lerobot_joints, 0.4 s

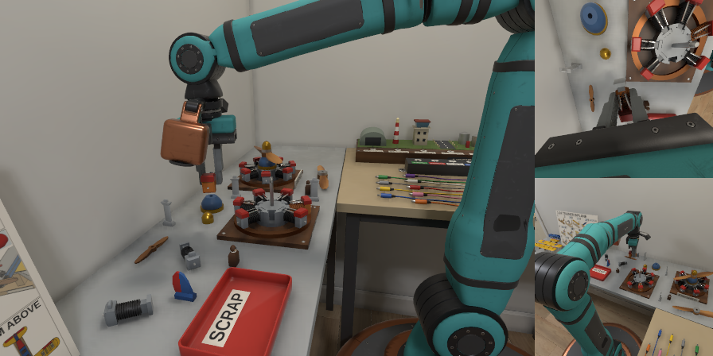R joints -59 -9 112 0 77 -98, 317 425 130, -1 -1 -100, -39 -92 1, 21. Camera -307 548 341, 88 -34 -32, -37 -93 -3
{"j1.pos": -58.8, "j2.pos": -9.0, "j3.pos": 111.9, "j4.pos": 0.1, "j5.pos": 77.4, "j6.pos": -98.2, "grip.pos": 19}

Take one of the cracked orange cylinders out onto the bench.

{"j1.pos": -59.5, "j2.pos": -4.1, "j3.pos": 110.5, "j4.pos": 0.3, "j5.pos": 73.3, "j6.pos": -98.4, "grip.pos": 0}
